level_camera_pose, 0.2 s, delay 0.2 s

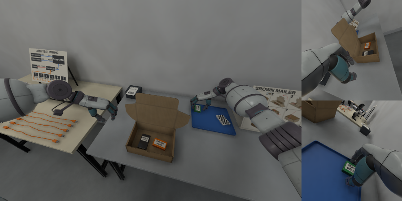R 387 624 619, -3 100 1, -96 -3 29, 62, tips 22 16 153, 30 99 155, 6 99 155. L -242 478 391, 13 99 3, -95 13 -27, 32, tips 21 -32 153, 30 -84 155, 6 -85 154. Base. Camera 655, 0 66 75, 100 0 0
R597656405497600501404497529062t500500500i500500500m500500500 L440619348513599503405513473032t500500500i500500500m500500500 B500500500

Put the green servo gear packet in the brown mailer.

R601658403497600501404497529062m500501500 L440619348513599503405513473031t500500501i500500499
